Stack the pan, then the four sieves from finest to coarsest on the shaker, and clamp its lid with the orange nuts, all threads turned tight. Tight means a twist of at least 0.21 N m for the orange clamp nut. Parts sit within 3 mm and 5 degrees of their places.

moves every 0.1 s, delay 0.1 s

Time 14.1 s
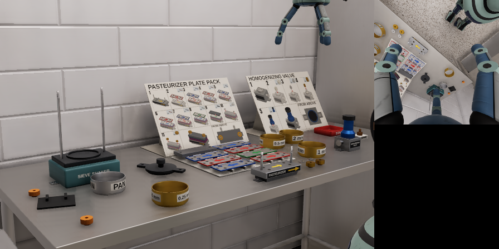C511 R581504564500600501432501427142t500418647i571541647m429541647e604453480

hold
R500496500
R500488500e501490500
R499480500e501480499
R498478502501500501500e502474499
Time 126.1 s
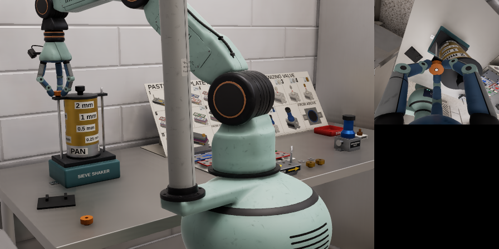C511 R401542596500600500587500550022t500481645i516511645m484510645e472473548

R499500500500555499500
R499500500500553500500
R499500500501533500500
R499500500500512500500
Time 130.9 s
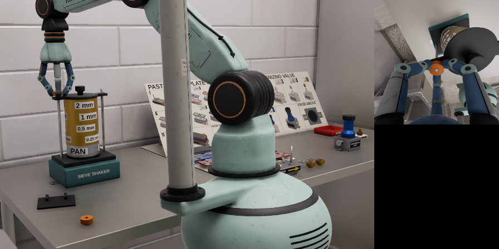C511 R401542596500600500596500470022t500481646i516511646m484510646e472472547

Rt500518490i477484484m522485485
hold
Rt500519490m522484485
Rt500520489i475484482m524484483
R500498501t500511495i487491493m513491493
R500497501t500501500i499500500m501500500
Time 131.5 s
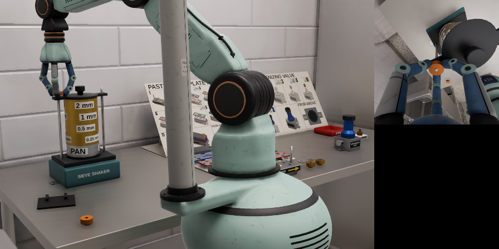C511 R401542596500600500592500461023t500480646i516510646m483510646e473472547

Rt500498500i502501500m498501500
R500496500t500496500i503502500m497502500
R500494500t500489499i510505499m491505499
R500492500t500477500i521511499m479512499
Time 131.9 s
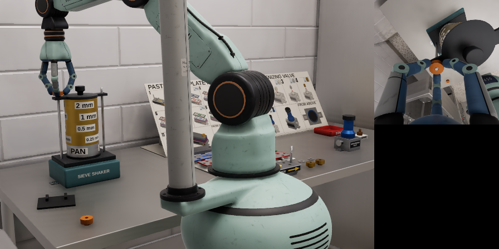C511 R401541596500600500592500461030t500477646i519513647m480512646e473472547

R501485496500494500500t500472501i525513500m475514500
R504476489500484500500
R510475477500471500500t500490500m490505500
R516483464500459500500
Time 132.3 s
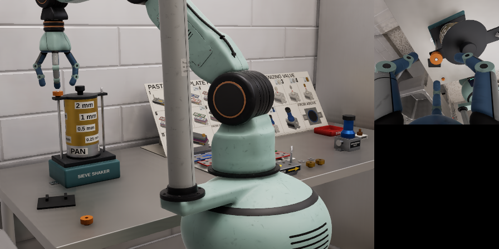C511 R402533593500600500597501477085t500448647i543525647m456526646e474470546

R519494456499452500500i502501500
R521503454499450500500
R520512455499449500500
R519519456499449500500
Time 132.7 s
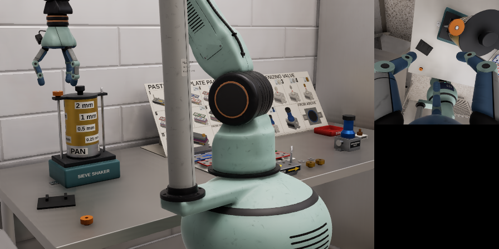C511 R410532574499600500588500547089t500447647i546526647m455526646e484458535

R518525460499450500500
R517530462500449500500
R516533465500449500500
R515535465499448500500
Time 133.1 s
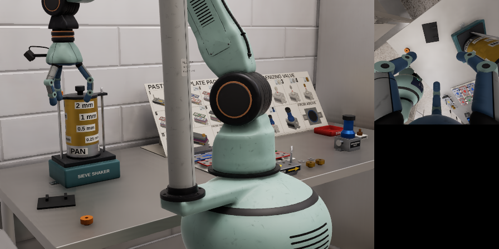C511 R417544557499600501532499595089t500447647i546526647m454526646e492451527

R515535466499449500500
R515534467499451500500
R515534466499450500500
R515535465499449500500
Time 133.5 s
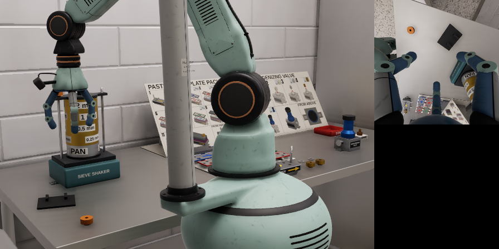C511 R424559542500600500457500590089t500447647i546526647m454526646e494450522

R515534466500450500500
R515534466500450500500
R515534466499450500500
R516535465499449499500
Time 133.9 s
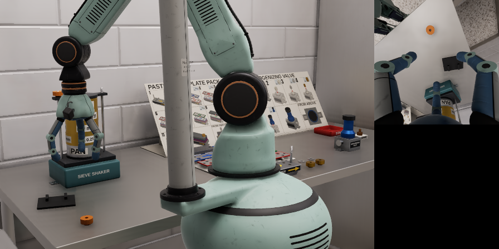C511 R430574527500600501407499537090t500447647i546526647m454526646e492450519

R514530470499461500500
R510524477499481500500
R507515485
R503506494
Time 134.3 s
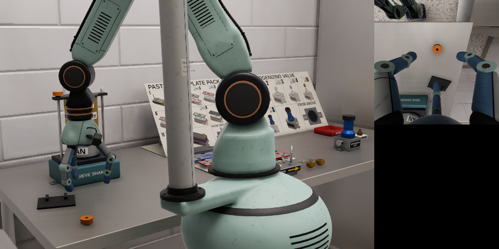C511 R435587515500600500400500491090t500447647i546526647m454526646e485453515

hold
R500500500
hold
R500508500t500512500i490494500m511494500
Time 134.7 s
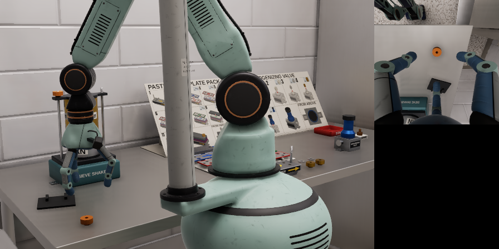C511 R435587514500600500400500492090t500447647i546526647m454526646e485453515

R500523500
R500534499t500512500i490494500m510494500
R500536499t500512500i490494500m510494500
R501532500t500512500i490494500m510494500
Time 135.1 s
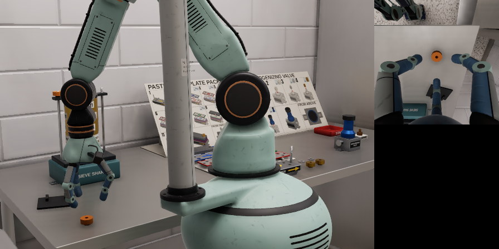C511 R435598514500600500400500492065t500460647i536521647m465520646e477457515

R501526500t500512500i489494500m510494500
R500520500t500512500i489494500m510494500
R500513500t500512500i489494500m510494500
R500507500t500505500i494496500m509495500
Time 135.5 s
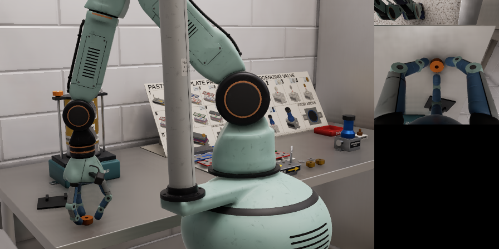C511 R435609514500600500400500492036t500476647i523513647m477513647e468465516

Rt500504500i495497500m505497500
Rt500505498i493496497m506497497
Rt500517492i479489489m519489489
Rt500526485i469483478m530483478
Rt500524486m529483479
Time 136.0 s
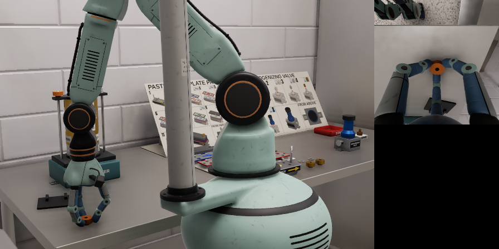C511 R435610514500600500400500492024t500481646i518510647m482510646e466466516

Rt500522487i472484480m529483480
Rt500522487i472484480m529483479
Rt500523487i470484479m531482478
R500495500t500524486i469483478m531481477
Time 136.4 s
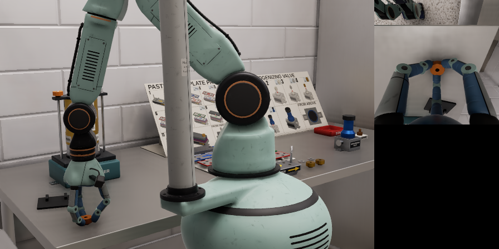C511 R435610514500600500400500492022t500483645i517509646m482511646e466466516

R500486500
R500472501500497500500
R500459502500492500500
R499452509500486500500
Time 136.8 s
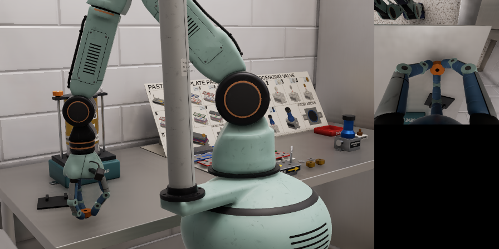C511 R435603514500600500400500490022t500483645i517509646m482510646e472462516

R499451519500480500500i470484478
R498455529500477500500
R497461537500475499500
R496465542500475499500
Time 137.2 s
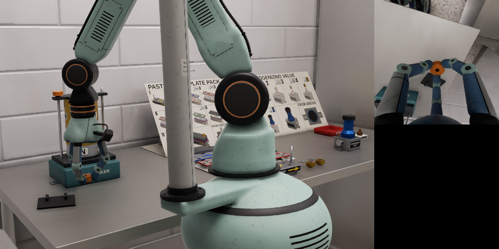C511 R435583521499600500407499464022t500483645i517510646m482510646e489451518

R496466544500475500500
R497466543500475500500
R497466543500475500500
R497466544501475500500
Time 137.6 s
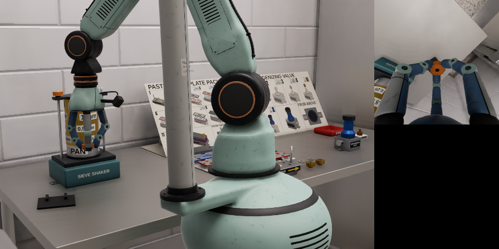C511 R434567540500600499427499432022t500483645i517510646m482510646e498448522

R497467543501475500500
R497467543500475500500
R496466543500475500500
R496466544501475500500i469484478m532481476
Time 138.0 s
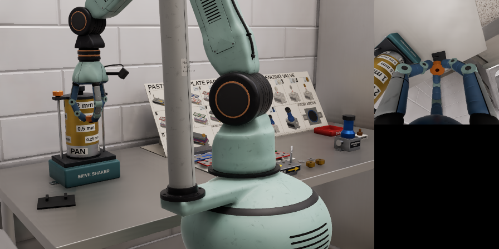C511 R433552559499600499456499410022t500483645i517510646m482510646e501448525

R497466544501475500500
R497467544500475500500
R497469546500474500500
R496476549501475500500
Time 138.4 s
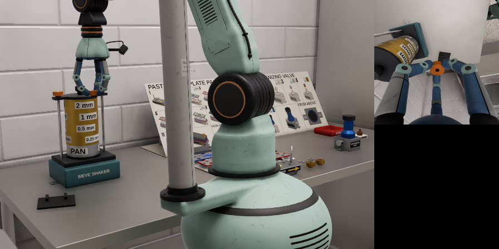C511 R432537578500600499492499400022t500483645i517510646m482510646e500449530

R496483553501475500500
R496490553500475500500
R496495555500475500500
R497498549501482500500
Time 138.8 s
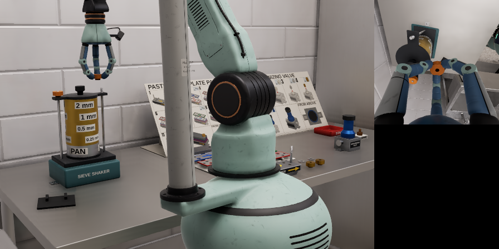C511 R431529600500600499530499405022t500483645i517510646m482510646e494456542

R498499539
R498499525501498501500
R499500510
R500500501500500500500
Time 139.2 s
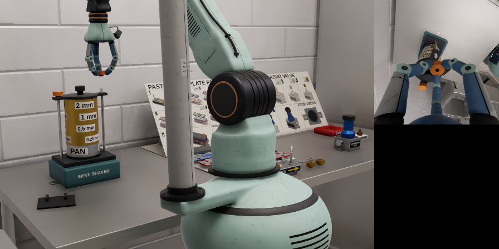C511 R430528617500600500545500411022t500483645i517510646m482510646e489464553

hold
hold
R499507500
R499514499i469485479m532482476
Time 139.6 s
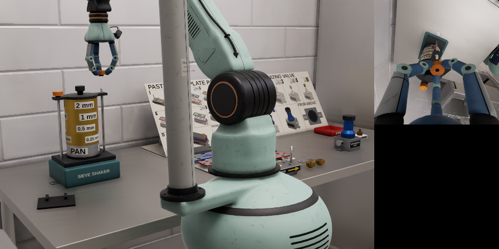C511 R430528617500600500545500411022t500483645i517510646m482510646e488464553

R500517499
R500516499
R500514499
R500511500
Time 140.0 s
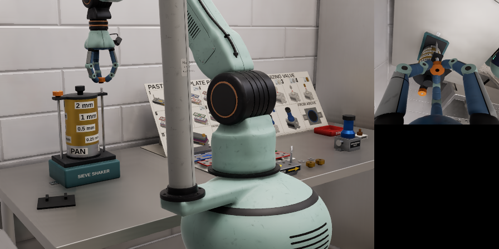C511 R430535617500600500545500411022t500483645i516510646m482510646e488465553

R500507500
R500506500
hold
hold
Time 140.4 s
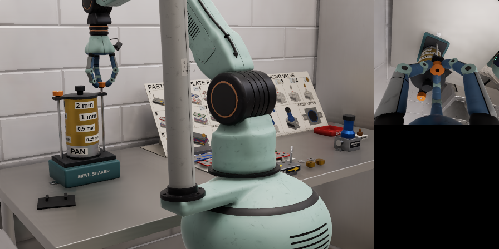C511 R430538617500600500545500411022t500483645i516510646m482510646e488465553

hold
R500503500
R500505500
R500506500
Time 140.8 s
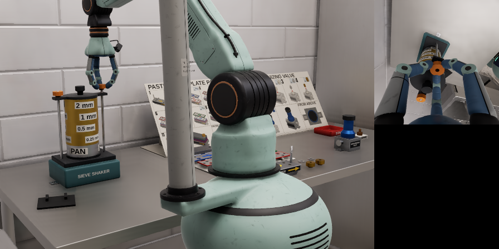C511 R430539617500600500545500411022t500483645i516510646m482510646e488465554

R500505499500504500500
R500503499501523500500t499523487m533482475
R500502499501544500500
R500502498500553500500
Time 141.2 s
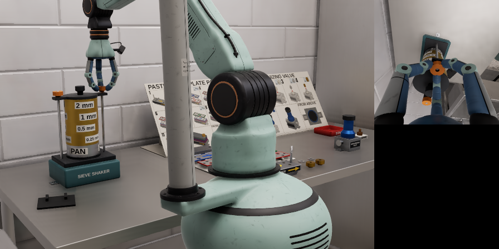C511 R431541617500600501523501403022t500483645i517510646m483511646e488465553

R500502498500556500500t499524486i468485478m532481475
R500502498500556499500
R500502498500557499500t499524486i467485477m533480474
R499502498500557500500
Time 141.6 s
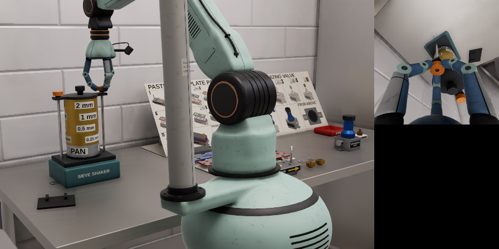C511 R431541617500600501445501417022t500483645i517509646m482510646e488464553

R499502497500556500500
R499502497499557500500
R498502498499556500500t499525485
R498502498500556499500
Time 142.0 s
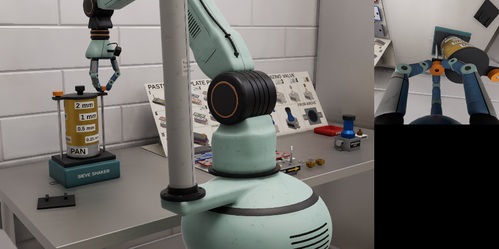C511 R431541617499600500401499485022t500482645i516509646m482510646e488464553

R497502498500556499500
R497502498500556500500
R497502498500556500500t499525485
R497502499500557500500t499525485
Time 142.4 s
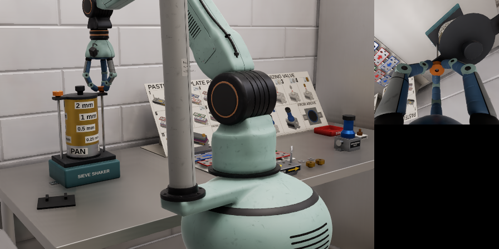C511 R431541616500600501422499563022t500483645i516510645m481510646e488464553

R497502499500557500500t499525485m535481473
R497502500500557500500t499525486
R497502500500556500500
R497502500500556500500t499525485i468483476m536481472
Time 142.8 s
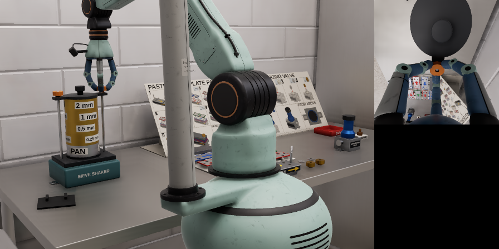C511 R430541616500600500495500600022t500483645i516510645m481510646e488465553

R497502501500556500500
R498502501500556500500
R498502501500556500500t499525486i468483477
R498502501500556500500
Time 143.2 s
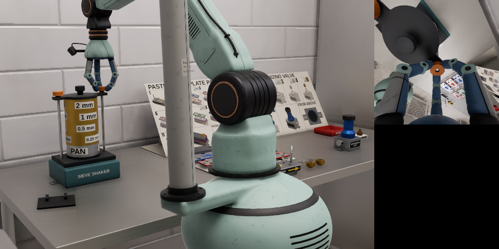C511 R430541617500600500570500571022t500483645i516510645m482511646e487465553

R499502501500556500500t499524486
R499502501500557499500
R500502501500556499500t499523486i468484477m534480473
R500502501501556500500t499523487
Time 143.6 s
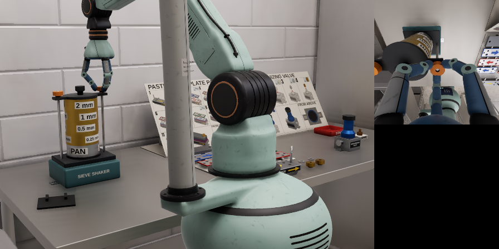C511 R430541617500600500600500497022t500484645i517510646m482511646e487465554

R500502500501553500500
R500502500500534500500
hold
hold
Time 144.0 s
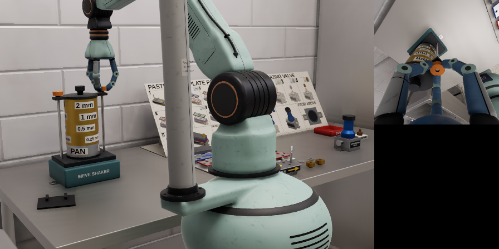C511 R430541617499600500580501440022t500483645i517510646m482511646e488465554

hold
R499502499500499500500t499512494i482492491m519489489
R499502499500498500500t500501500i499500500m501500500
R500502499500497500500t500498500i501501500m498501500
R500502498499493499500t500496500i503502500m497502500
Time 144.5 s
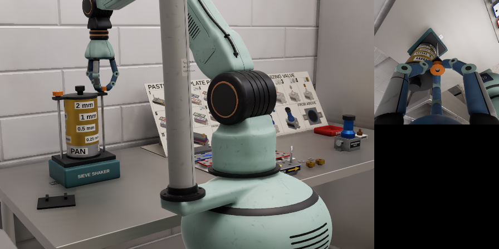C511 R430541617499600501581501441024t500482646i518511646m481511646e488465553

R500502498499474500500t500494500i504502500m496503500
R500501499500455500500t500493500i505502500m496502500
R500499500500446501500m498501500
R500500500500445501500i502501500
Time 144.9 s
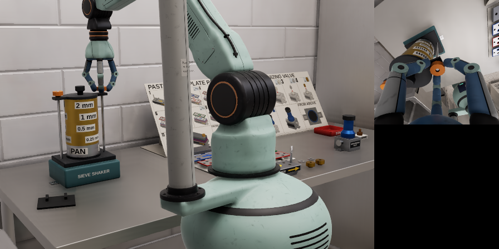C511 R430542617500600500597500475035t500476646i522513646m477514646e488465553

R500500500500443500500t500499501m500500501
R500500500500444500500
R500500500499443500500
R500500500499444500500
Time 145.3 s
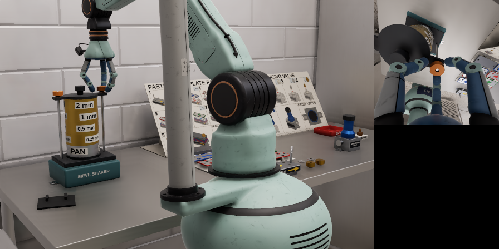C511 R430541617500600500584500554039t500473647i524514646m476514647e488465553

R500500500500444501500
R500500500500445501500
R501500500500444500500
R500500500500444500500
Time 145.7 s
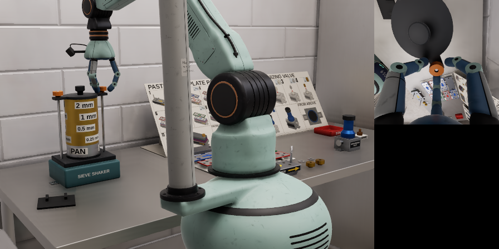C511 R430541617500600500516500599039t500473647i524514646m477514647e488465553

R500500500499445500500
R500500500499444500500
R500500500500444500500
R500500500500444501500
